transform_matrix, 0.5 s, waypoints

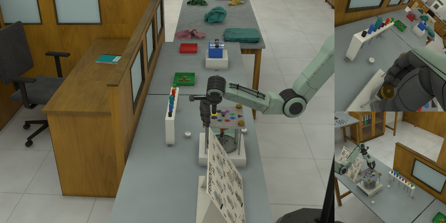R 589 -265 234, 0 -1 -100, -35 -94 1, 37, tips 19 28 149, 31 84 150, 8 84 150, -13 49 78. Base. Camera 1325 1107 1151, -32 -81 -49, -92 39 -3
matrix: 0.936 -0.353 0.000 0.589 -0.353 -0.936 -0.005 -0.265 0.001 0.005 -1.000 0.234; gripper: 0.037; thumb: 0.019 0.028 0.149; index: 0.031 0.084 0.150; middle: 0.008 0.084 0.150; ring: -0.013 0.049 0.078
base: 0.000 0.000 0.000

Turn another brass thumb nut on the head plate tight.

matrix: 0.936 -0.353 0.000 0.589 -0.353 -0.936 -0.005 -0.265 0.002 0.005 -1.000 0.253; index: 0.031 0.085 0.150; middle: 0.008 0.083 0.150; ring: -0.013 0.048 0.079
